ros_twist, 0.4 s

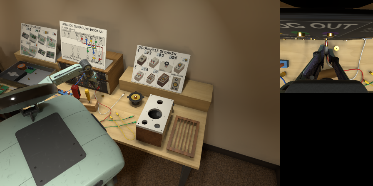R 618 -488 918, 14 -24 -96, -87 -50 0, 11. Base. Camera -506 -9 1921, 56 -47 -68, -64 -76 1

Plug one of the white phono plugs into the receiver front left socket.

twist: {linear: {x: 0.015, y: -0.029, z: 0.001}, angular: {x: 0.00, y: 0.00, z: 0.00}}
gripper: {position: 0.000}
cmd_vel: {linear: {x: 0.000, y: 0.000}, angular: {z: 0.000}}
